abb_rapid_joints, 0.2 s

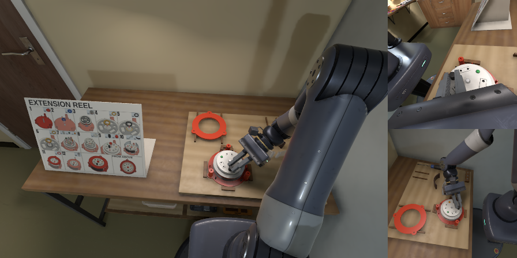R joints 17 46 102 34 81 -158, 345 40 894, -41 71 -57, 86 50 -1, 13. Torso joints 491. Base. Camera 17 159 1511, 62 5 -78, 7 -100 0
MoveAbsJ [17.5,45.8,101.8,33.9,81.0,-158.3], vmax, fine, tool0;
g_MoveTo 13.1;
Set_torso [491.4];
Set_base [0.0,0.0,0.0];

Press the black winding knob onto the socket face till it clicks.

MoveAbsJ [17.4,46.1,101.7,34.0,80.8,-158.3], vmax, fine, tool0;
g_MoveTo 0.0;
Set_base [-0.1,0.0,0.0];
